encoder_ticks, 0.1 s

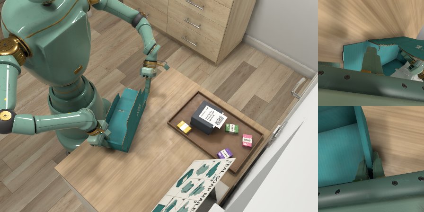R joints 95 51 -112 106 -135 59 35, 539 -230 835, 38 13 -92, 31 -95 0, 9. L joints 45 37 -44 105 87 -75 80, 524 102 867, 29 -62 -73, 16 -72 67, 0. Torso joints 289. Base. Camera 1040 -605 2061, -29 46 -84, 83 56 2
3134,2623,779,3257,511,2717,2446,9,2558,2473,1550,3242,3040,1199,2956,0,289,0,0,2048

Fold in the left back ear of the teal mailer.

3130,2624,780,3258,504,2712,2451,0,2579,2438,1557,3126,3124,1203,2877,0,289,0,0,2048
